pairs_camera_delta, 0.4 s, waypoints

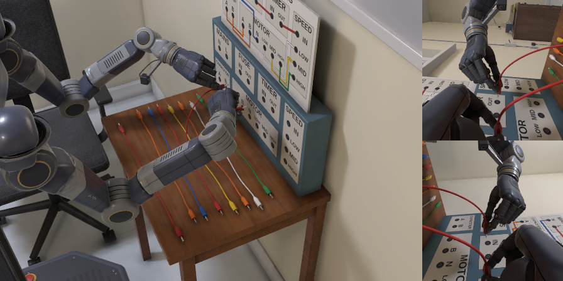R 65 -81 1429, 57 -1 82, -50 -79 34, 1, tips 15 36 124, 16 59 125, 6 45 62, -10 43 56, -22 42 51. L 16 -153 1509, 84 39 38, -26 -34 91, 1, tips 15 -36 124, 16 -59 126, 7 -45 63, -10 -44 56, -22 -42 51. Base. Camera 1120, -3 -73 -69

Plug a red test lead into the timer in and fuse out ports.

R: position x=+30 y=-21 z=+19 rotation rx=+1.1 ry=-2.2 rz=-2.0 grip=-1 thumb thumb_x=+1 thumb_y=+9 thumb_z=-3 index index_x=+1 index_y=-7 index_z=-2 middle middle_x=+0 middle_y=+0 middle_z=+0 ring ring_x=+0 ring_y=+0 ring_z=+0 little little_x=+1 little_y=+0 little_z=+0 | L: position x=+43 y=-2 z=-2 rotation rx=-0.5 ry=+2.7 rz=+1.1 grip=-1 thumb thumb_x=+2 thumb_y=-12 thumb_z=-4 index index_x=+1 index_y=+9 index_z=-3 middle middle_x=+0 middle_y=+0 middle_z=+0 ring ring_x=+0 ring_y=+0 ring_z=+0 little little_x=+0 little_y=+0 little_z=+0 | base forward=+0 left=+0 turn_left=+0.0
